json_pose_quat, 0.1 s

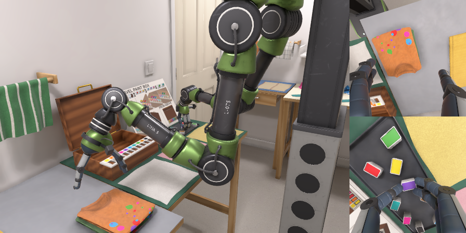R 619 -410 30, 0 0 -100, -89 47 0, 21, tips 0 -18 144, 12 22 147, -12 17 146. L 417 400 193, 0 0 -100, 34 94 0, 126, tips 0 75 145, 12 -74 147, -12 -74 147. Base. Camera -167 873 640, 52 -78 -34, -84 -54 -2
{"right": {"position": [0.619, -0.410, 0.030], "rotation": [0.001, -0.517, 0.856, -0.002], "gripper": 0.021, "thumb": [0.000, -0.018, 0.144], "index": [0.012, 0.022, 0.147], "middle": [-0.012, 0.017, 0.146]}, "left": {"position": [0.417, 0.400, 0.193], "rotation": [0.001, 0.175, 0.985, -0.001], "gripper": 0.126, "thumb": [0.000, 0.075, 0.145], "index": [0.012, -0.074, 0.147], "middle": [-0.012, -0.074, 0.147]}, "base": [0.000, 0.000, 0.000]}

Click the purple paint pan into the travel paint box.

{"right": {"position": [0.620, -0.407, 0.047], "gripper": 0.006, "thumb": [0.000, -0.009, 0.141], "index": [0.012, 0.008, 0.143], "middle": [-0.012, 0.014, 0.145]}}
